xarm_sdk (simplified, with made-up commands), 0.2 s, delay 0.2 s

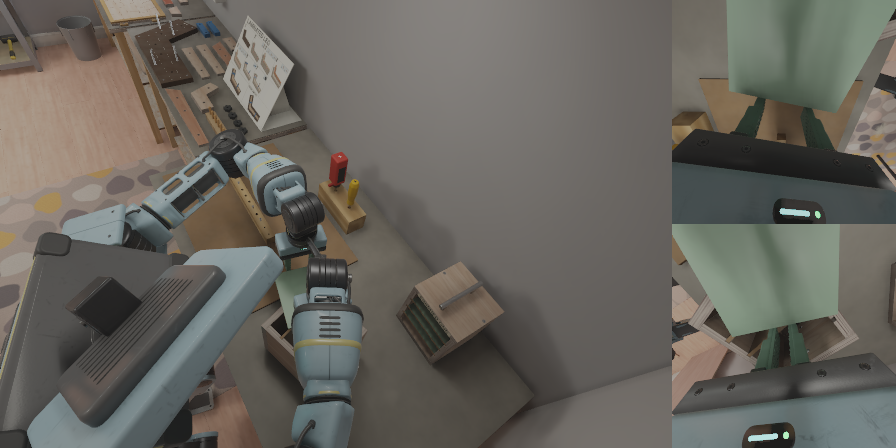R 483 11 180, 0 -2 -100, 100 7 0, 14. L 469 174 178, 0 1 -100, -100 -8 0, 51. Base. Camera 365 -263 944, 24 56 -79, 96 -25 11
right.set_servo_cartesian([483.0, 11.4, 179.8, -180.0, 1.4, 94.3])
right.set_gripper_position(111)
left.set_servo_cartesian([469.1, 173.9, 177.6, 179.8, 0.5, -85.1])
left.set_gripper_position(391)
base.move(0.0, 0.0, 0.0)

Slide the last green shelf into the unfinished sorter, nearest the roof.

right.set_servo_cartesian([481.0, 13.1, 172.3, -179.9, 0.4, 94.4])
right.set_gripper_position(112)
left.set_servo_cartesian([468.5, 172.6, 170.2, 179.9, -0.5, -85.0])
left.set_gripper_position(390)
